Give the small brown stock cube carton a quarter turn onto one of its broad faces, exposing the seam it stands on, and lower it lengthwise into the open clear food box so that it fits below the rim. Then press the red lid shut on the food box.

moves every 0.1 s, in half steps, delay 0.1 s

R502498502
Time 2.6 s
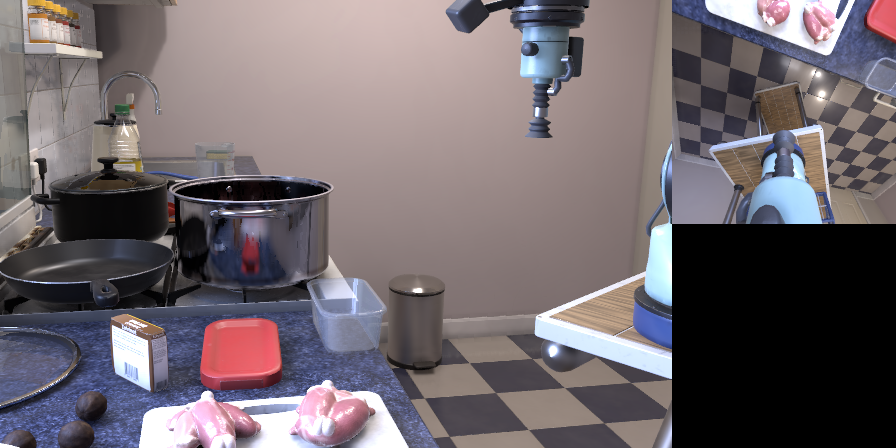C513 R551517411500600500433500574040e625428454

R502500500
R500502498497502496500
R497508496495506493500
R493514493492508487500
R488518488488512484500
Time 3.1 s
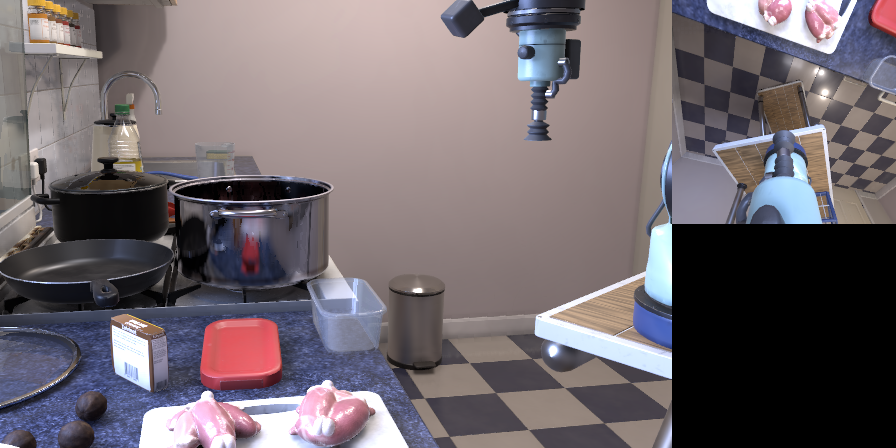C513 R551519411504600497435505576040e622427451

R482524484483516480500
R475528481478520477500
R465530479474522475500
R454532476470526476500
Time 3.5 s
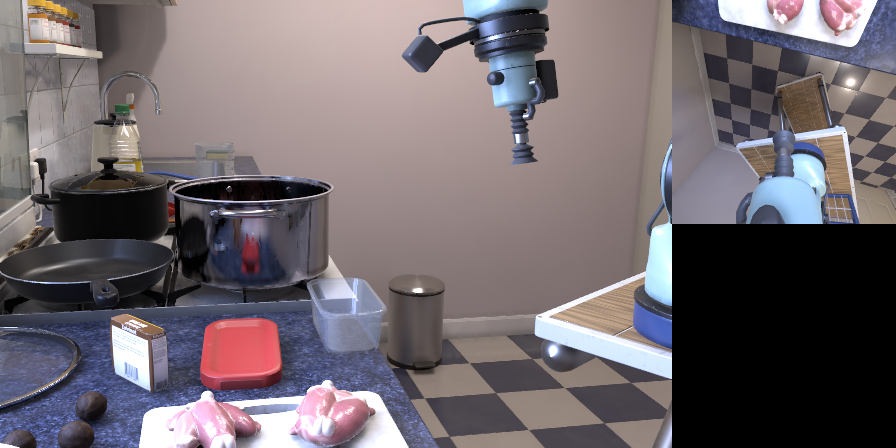C513 R547524407517597485446522581040e613427445

R440536474465530479500e404516461
R424538477461534483500
R409540485458538488500
R394542493457540494500
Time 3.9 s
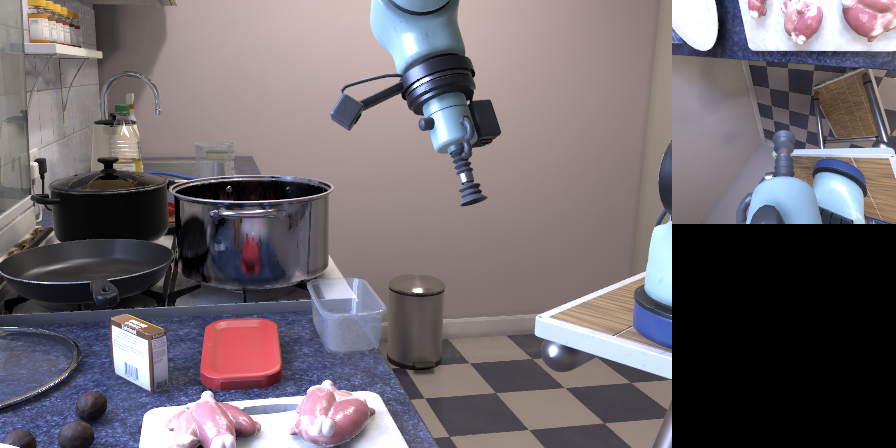C513 R530533401525584452473554580040e586433434

R380544505458544500500
R368546523458546504500e382556511
R362550540461548510500e385564519
R363552558468550515500e396568533
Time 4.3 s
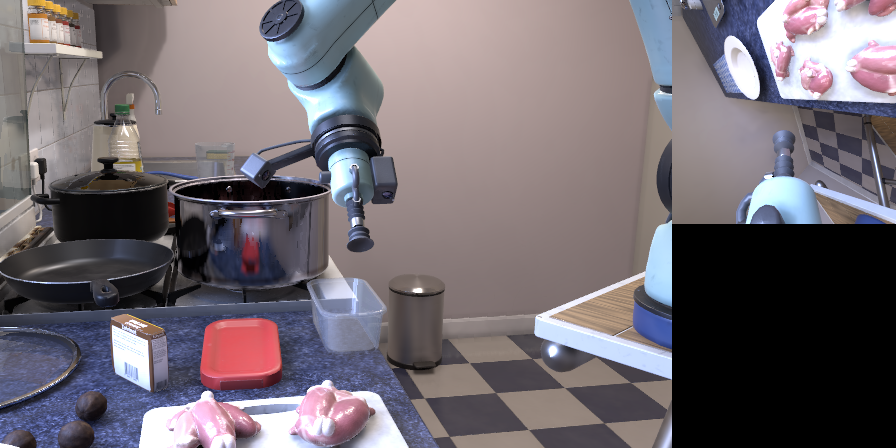C513 R506542403507566426496575566040e566441435

R365554576473550520500e406570546
R375554589477548522500e415572553
R389552597481546521500e427570553
R403550601487544520500e439568553
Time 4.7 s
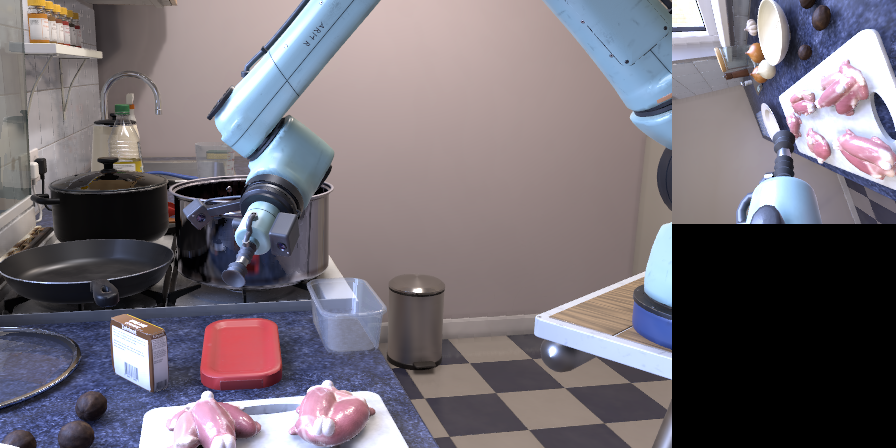C513 R473556421466545418506588546040e540461447

R421546600491540520500e451562552
R438540592494534517500e462554548
R453534580498528514500e471544540
R467526563499522510500e480536531
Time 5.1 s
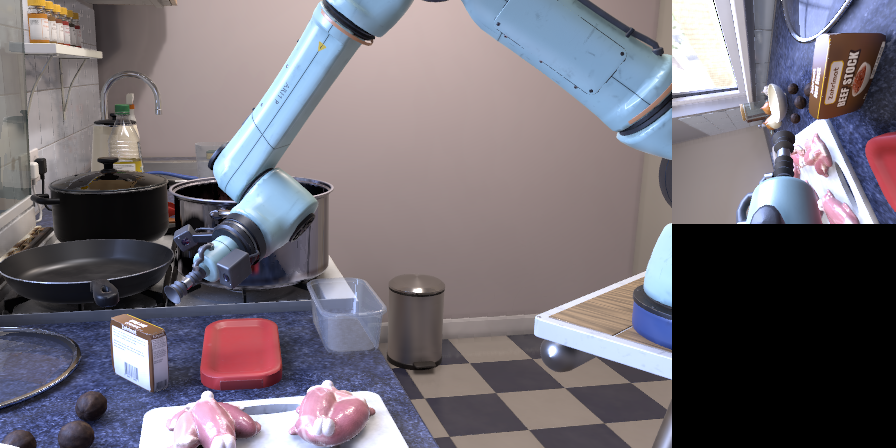C513 R457566440441535427506592539040e533471455

R482516541499514506500e487524520
R493506521499508504500
hold
hold
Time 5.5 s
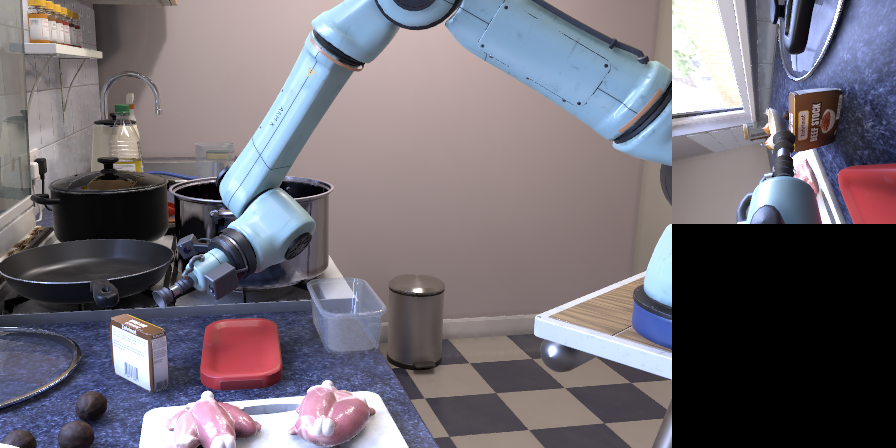C513 R452570450431531434506592538040e530476460

hold
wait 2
R506494499
hold
hold
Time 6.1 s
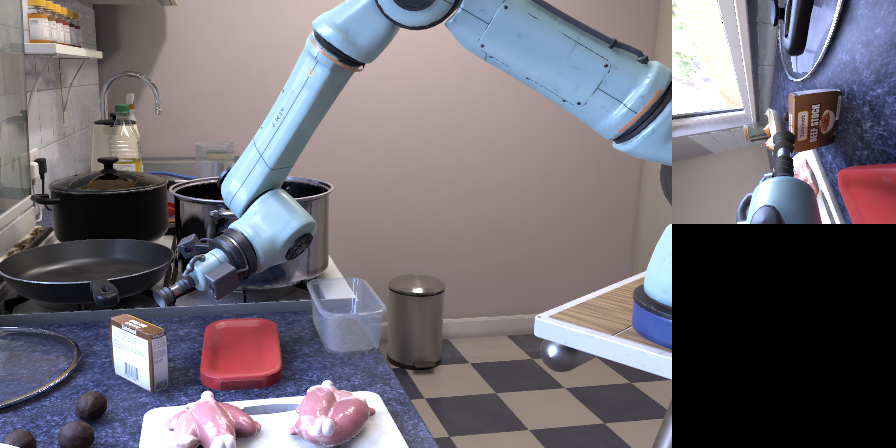C513 R452570450431531434506592538040e530476460

hold
R499514494500498502460
R495530491499496504500
R492538489495502507500
R494534489491506509500
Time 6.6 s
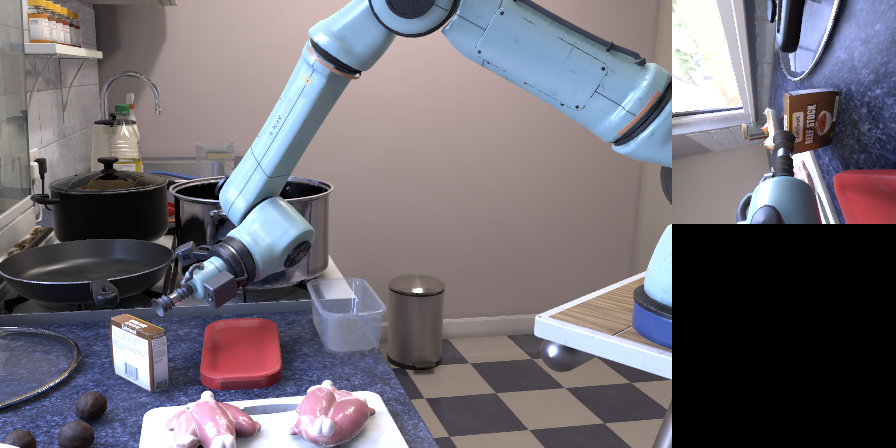C513 R451574449432530433504593537000e528479461

R492520485486496514500
R490508485484488516500
R493502491490490512500
R497494492
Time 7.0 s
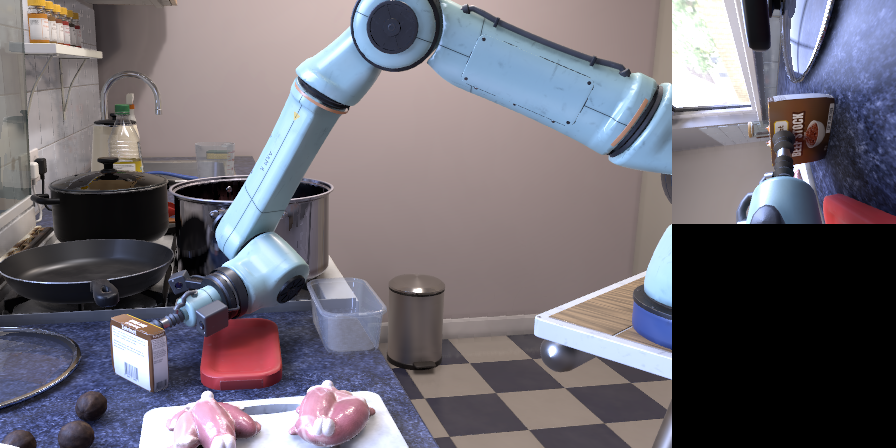C513 R449579446431517430494596528000e523489465

R499486492
R501478494500502498500
R506466501505504489500
R511454506511508480500
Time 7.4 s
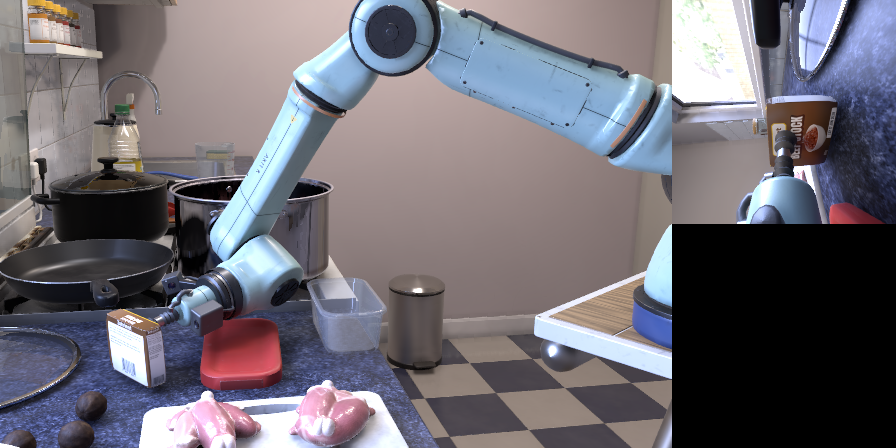C513 R448576445432516429494596527000e525486463

R515444508515510476500
R520442509516512471500
R524448515516512469500
R531458518516512471500
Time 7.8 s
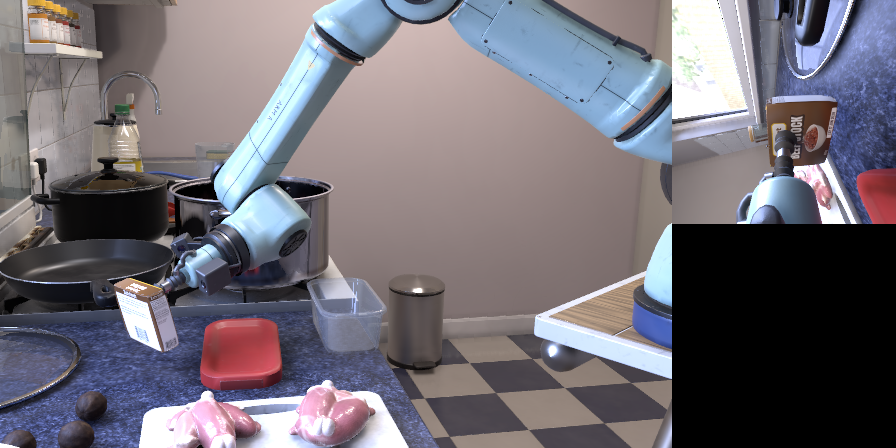C513 R451565447432536437515592537000e534469456

R535472521516512471500
R540482523516512471500
R544490526516512471500
R551498529516512469500
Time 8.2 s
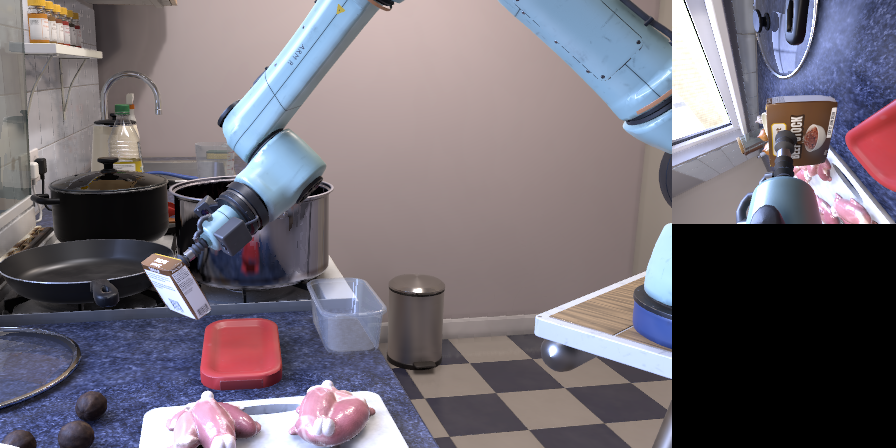C513 R459560452437558449538581544000e543458449

R553504533518512469500
R553506533518512471500
R555508532516512471500e515486462
R555508534516512469500
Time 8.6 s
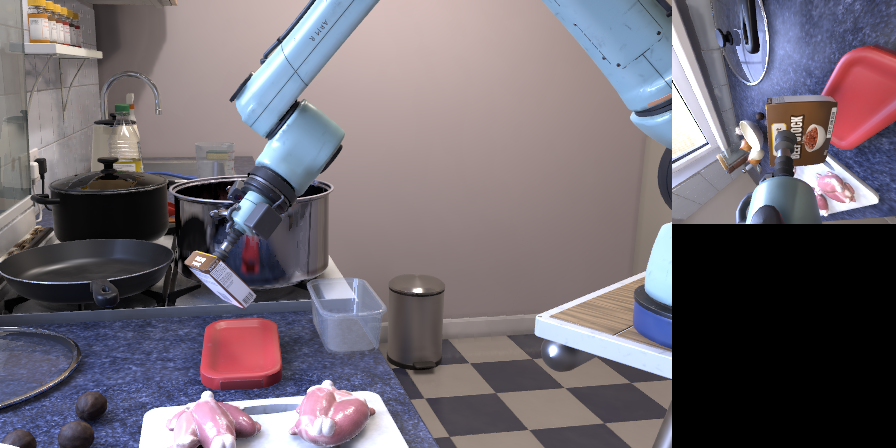C513 R471561459447576462558565549000e548454442

R555510532516512469500
R555508532516512471500
R557508532516512469500
R555508534516510469500
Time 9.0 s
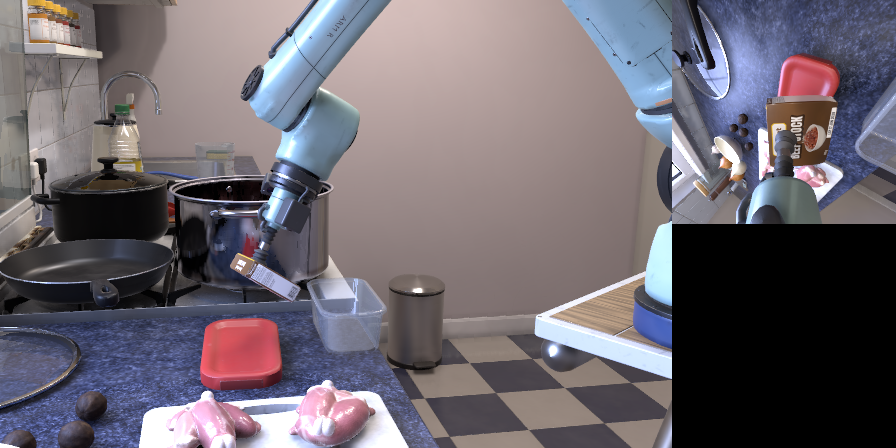C513 R483563467463590476575544549000e550453434

R555510534518510469500
R555510534518512469500
R555510532516512469500
R555508532516512471500e484528456
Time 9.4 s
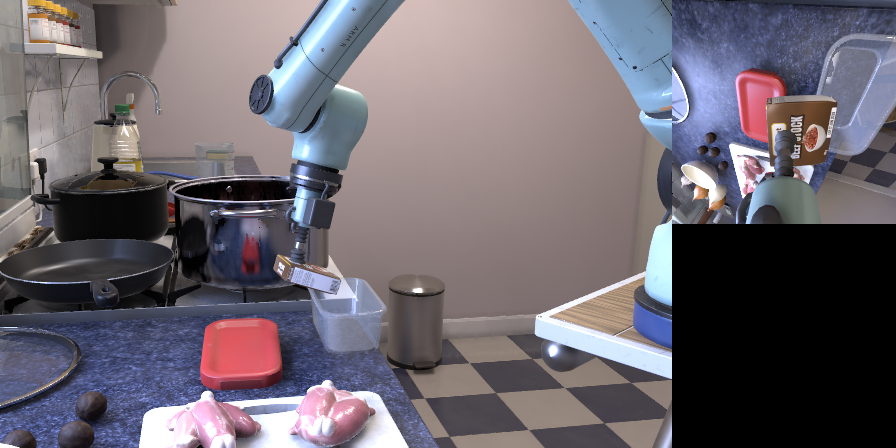C513 R493565474480597489586523547000e549454428

R546506528513510476500
R535506521509508480500
R520502513506504489500
R508500503
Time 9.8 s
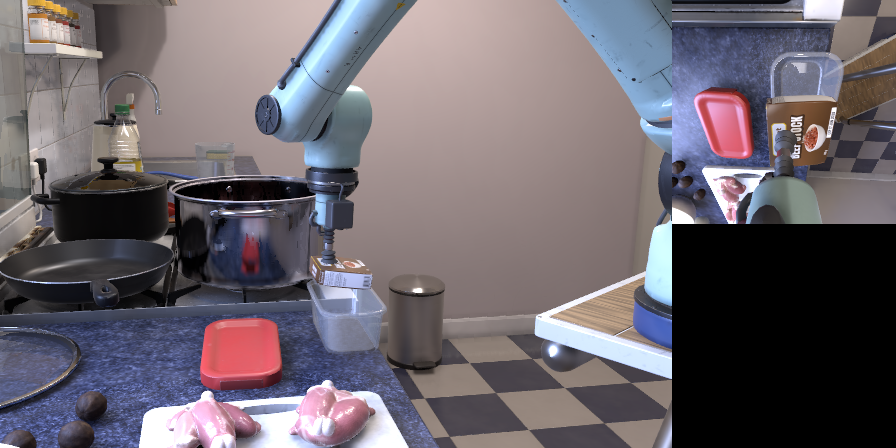C513 R503567480499600500591501541000e546460420

R502498500500500498500
hold
hold
hold
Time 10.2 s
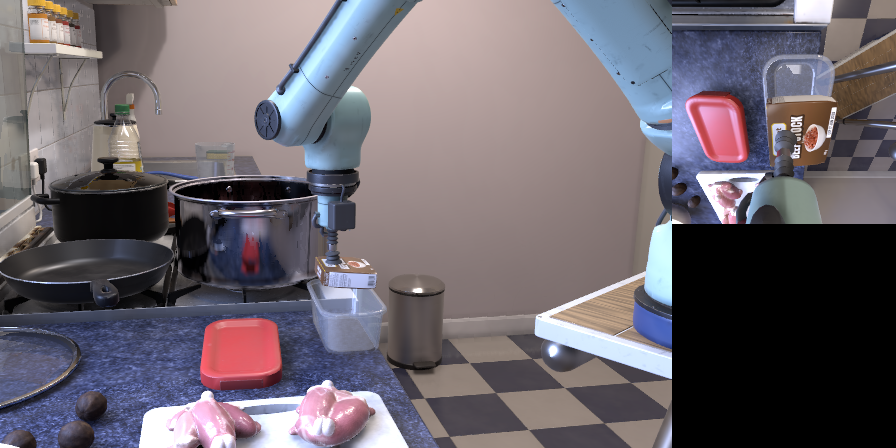C513 R504567480500600500591500541000e546460420

hold
R502500502
R501500504
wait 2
R502498500
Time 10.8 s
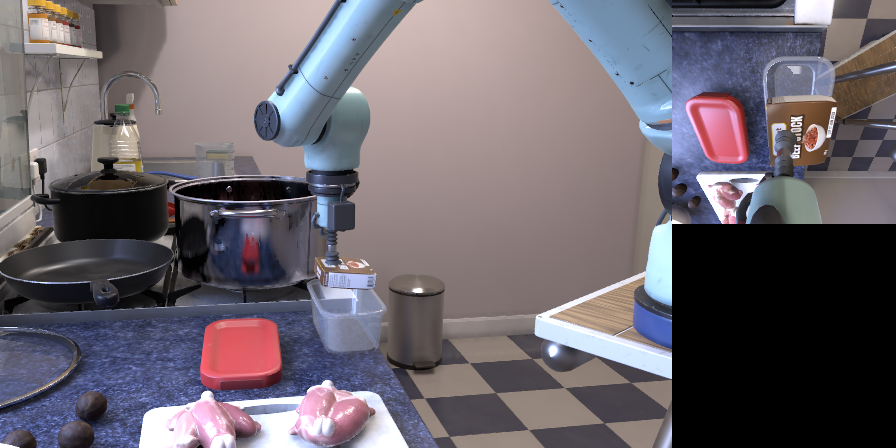C513 R503567481500600500591500541000e545460420

hold
R502506502503500493500
R503522504506500483500
R502534502508502483500
R502538502
R502534502
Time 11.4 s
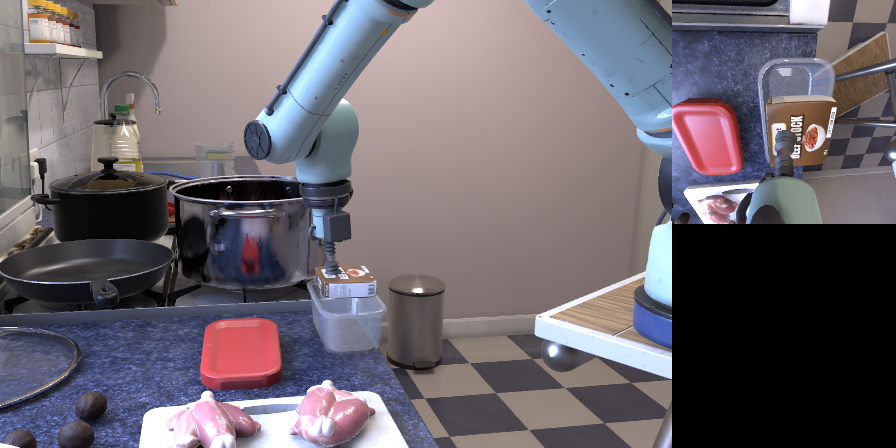C513 R504573481510599504591490540000e539468417

R502526502
R502520500
R502516500
R500512500500500500530
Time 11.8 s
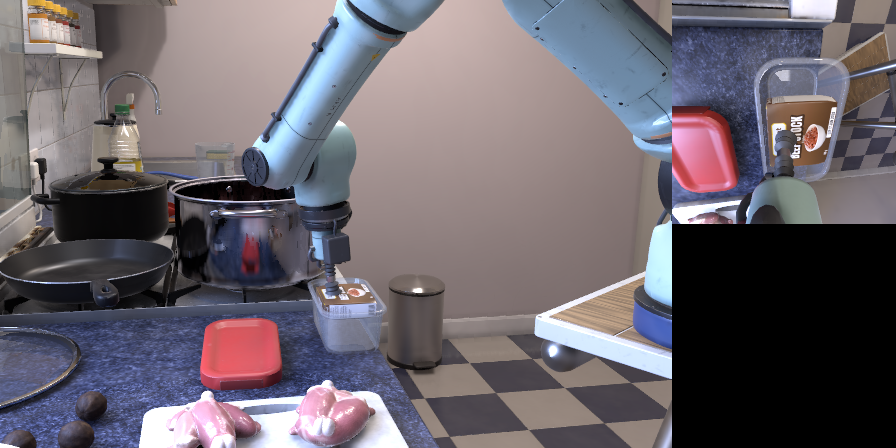C513 R504578481510599504591490540000e537470418

hold
hold
R502504502
hold
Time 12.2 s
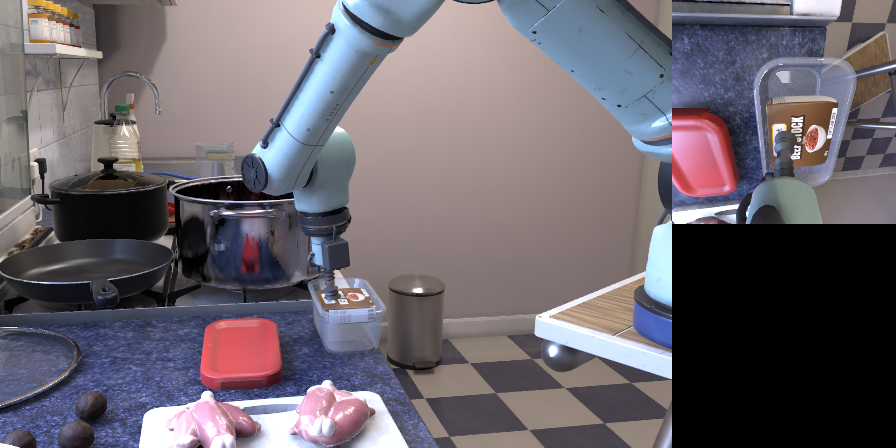C513 R503580481510599504591490540040e537471418

hold
hold
hold
R502480500
R502462498
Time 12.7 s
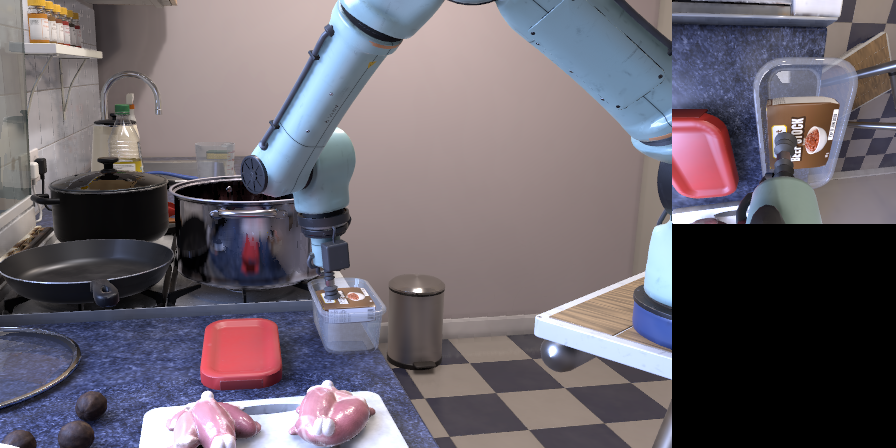C513 R503579481510599504591489540040e537471418

R495454491
R481454482500500502500
R459470468501502506500
R440490450501502508500e501514467
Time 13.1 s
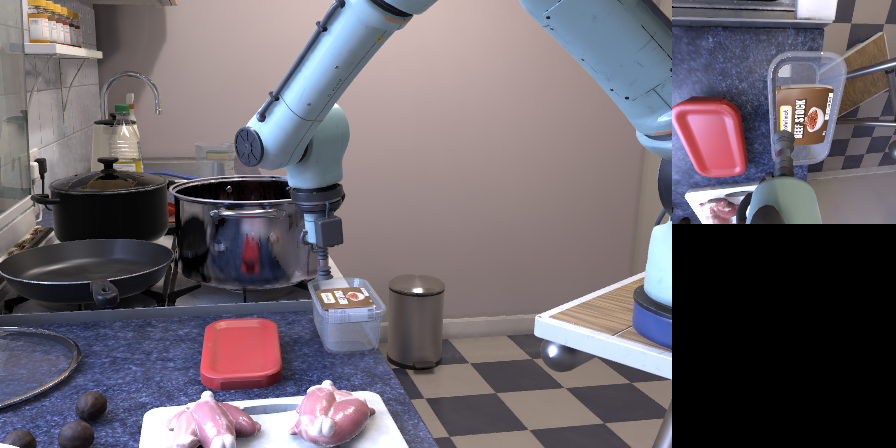C513 R500571478508600504591491540040e541467416

R433498443501502508500e495524464
R433500443501502508500e495524468
R435500445501502508500e494524473
R440500448501504508500e495524477
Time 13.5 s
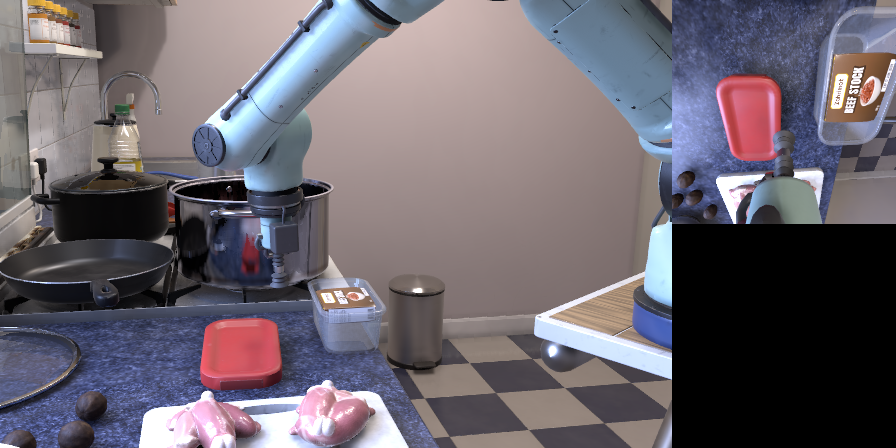C513 R485571466503600505592495538040e540471409

R454500460499502508500e495518482
R470498476e497512490
R486498488500500502500e497506496
hold
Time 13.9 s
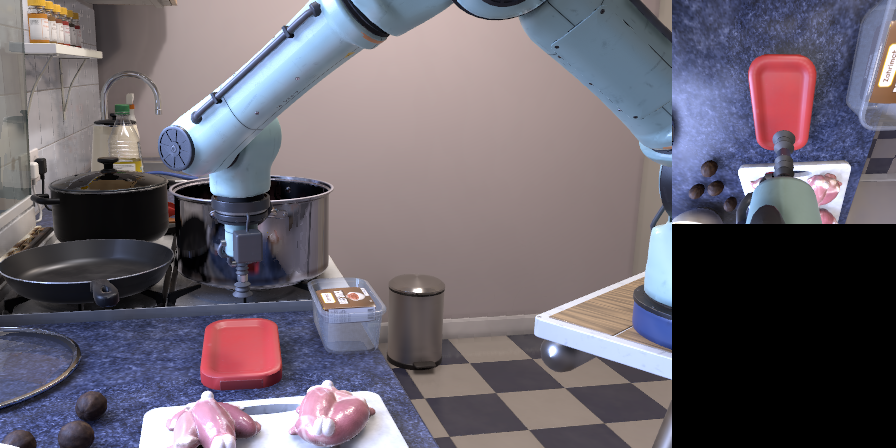C513 R475571458499600506593499537040e539476405

hold
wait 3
R504496501
hold
hold
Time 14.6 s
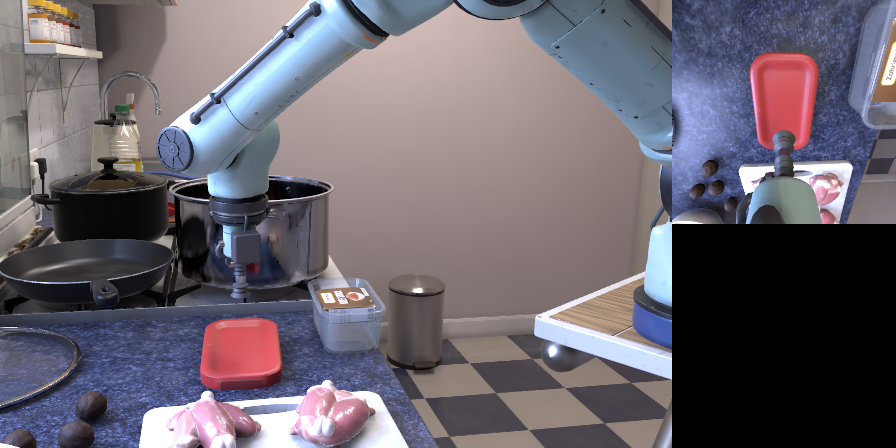C513 R475571458499600506593499537040e539475405

hold
R502512502500500500460
R502530502
R500546502500502502500
R501554504
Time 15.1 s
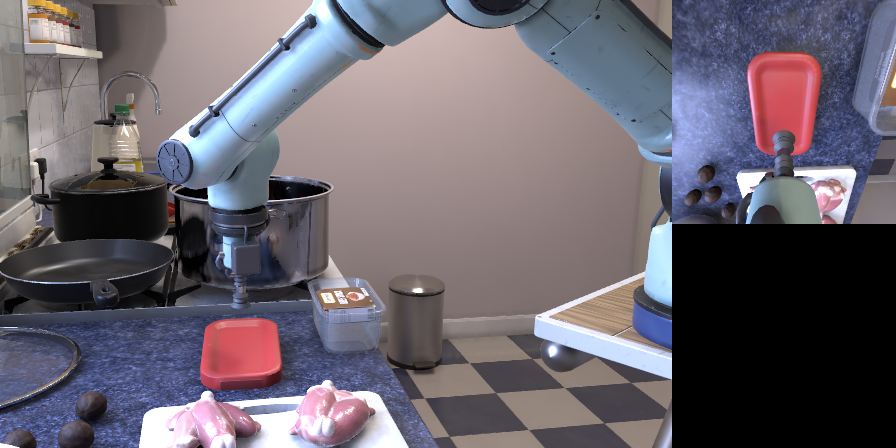C513 R475576458499600506593499536000e538477405

R503548504
R503536504
R502522502500500500500
R502516500
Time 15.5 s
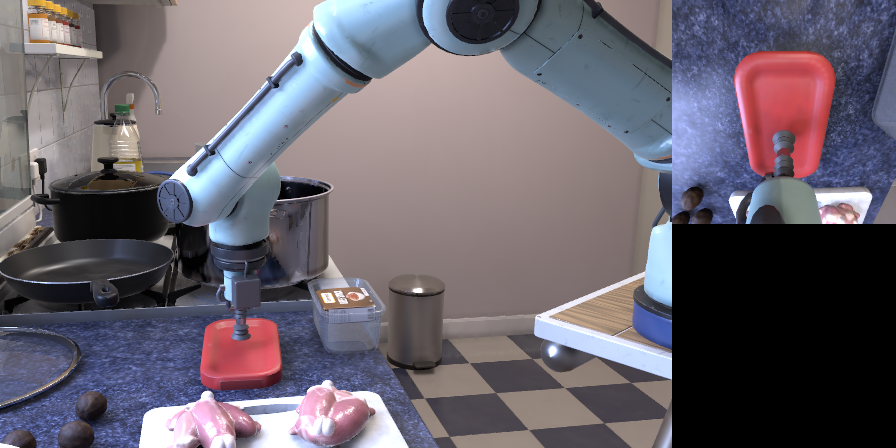C513 R475587459499600506593499536000e533484406

R502514500
R502512502
R502500502
R502486500
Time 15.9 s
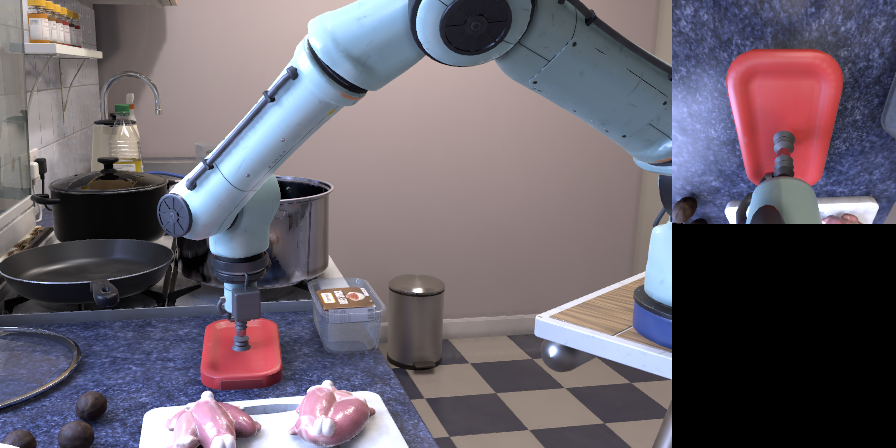C513 R475589459499600506593499536000e532485407

R502470500
R502454500
R502436502e521470493
R507426505
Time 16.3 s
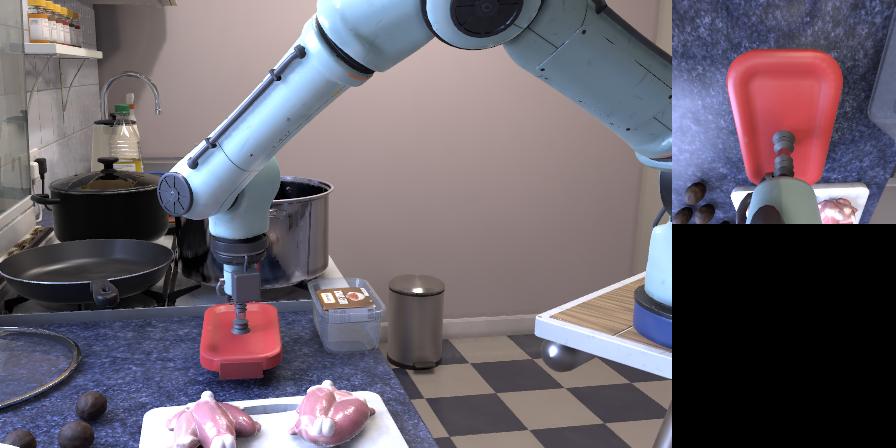C513 R475580459498600506593499536000e536480406

R525432517
R545446530498498498500
R563470542496498499500
R572492548496498499500
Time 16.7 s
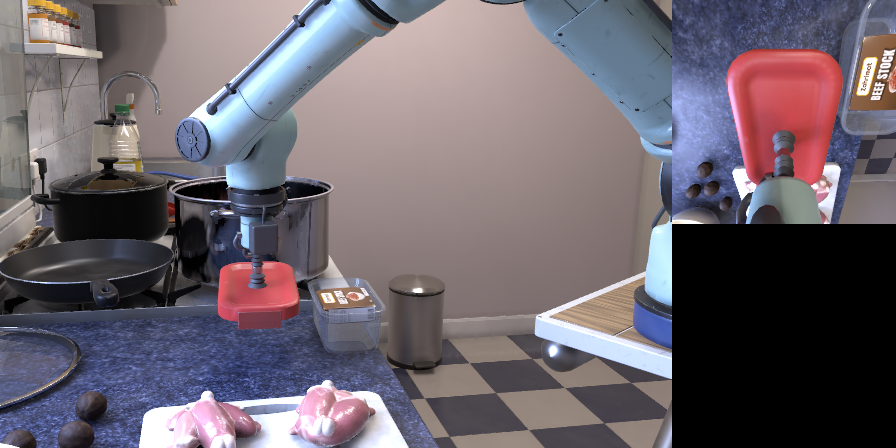C513 R484568465499600504593500537000e542470409

R574500550
R576502550498498498500
R574502550496496499500e509474535
R567502547
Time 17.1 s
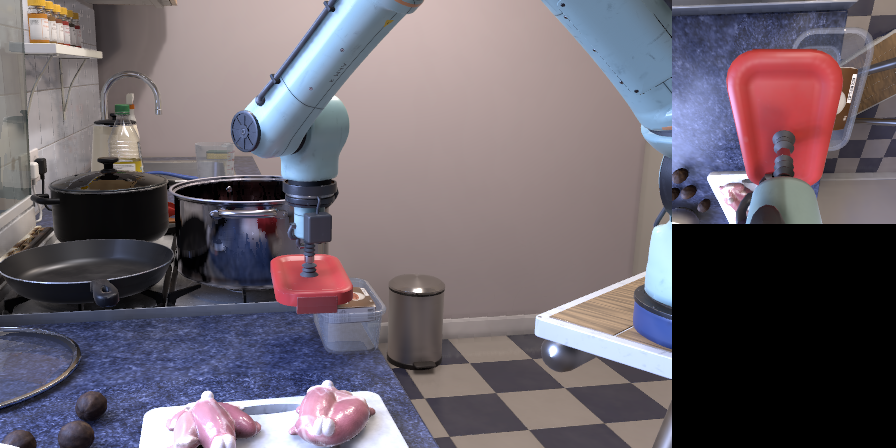C513 R500569476499600502592500539000e545463417

R553500535498500498500
R538498523498500498500
R520498513
hold
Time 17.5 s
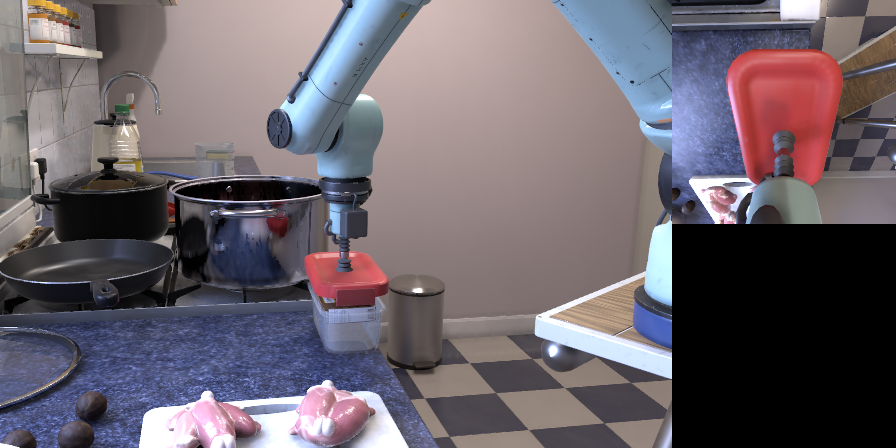C513 R508569481500600500592500539000e546460421

hold
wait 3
R500500500
hold
hold
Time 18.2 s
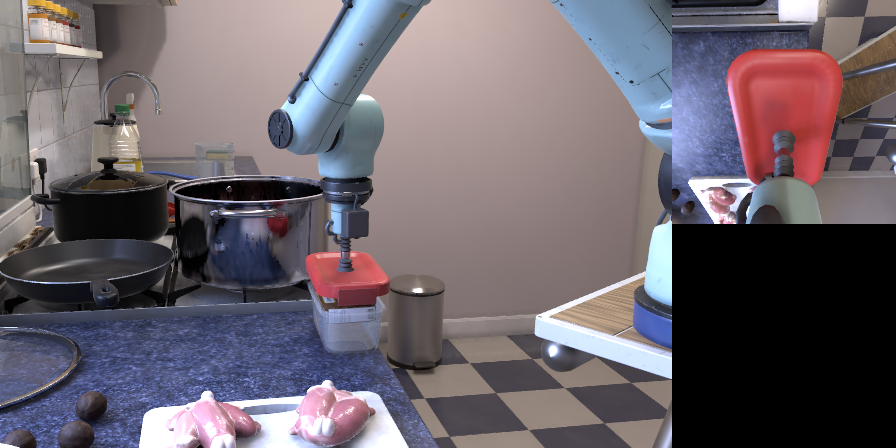C513 R508570481500600500592500539000e545460421

hold
R502510500500498502500
R500522500
R500524502
R502524502
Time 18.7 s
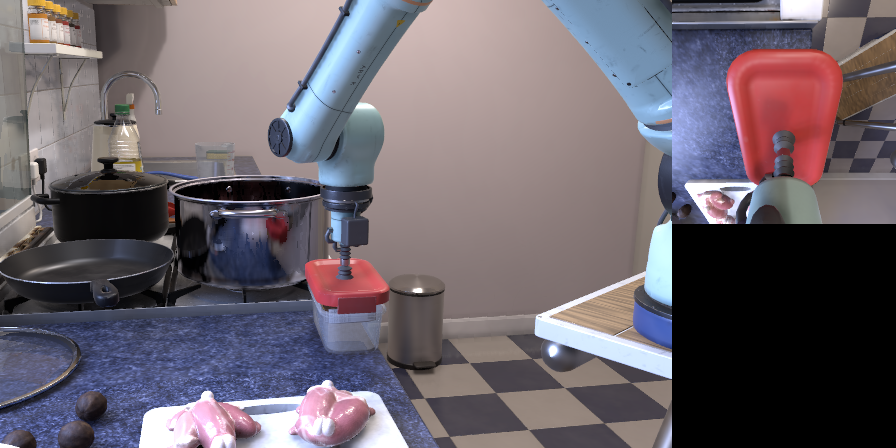C513 R508573481499600500592500540000e543462422

R502524500
R502524500
R502524500
R502528500
